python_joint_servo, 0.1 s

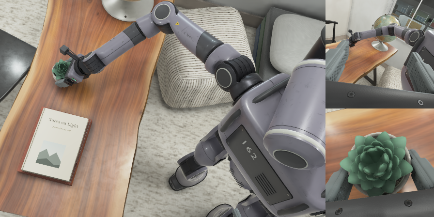R joints 17 77 -46 77 42 -40 -108, 413 -667 812, 39 -44 -81, -75 -66 0, 85. L joints 55 29 -23 111 -58 70 -21, 361 52 1273, -20 -98 -7, -97 19 16, 94. Torso joints 422. Camera 613 -17 2142, -31 -24 -92, -84 53 15
right.servo_j([0.292, 1.344, -0.799, 1.350, 0.737, -0.700, -1.885])
right.gripper.move(0.085)
left.servo_j([0.958, 0.513, -0.393, 1.945, -1.013, 1.215, -0.366])
left.gripper.move(0.094)
torso.move(0.422)

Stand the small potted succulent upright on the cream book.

right.servo_j([0.301, 1.423, -0.783, 1.442, 0.784, -0.736, -1.889])
right.gripper.move(0.080)
left.servo_j([0.957, 0.514, -0.392, 1.946, -1.012, 1.216, -0.366])
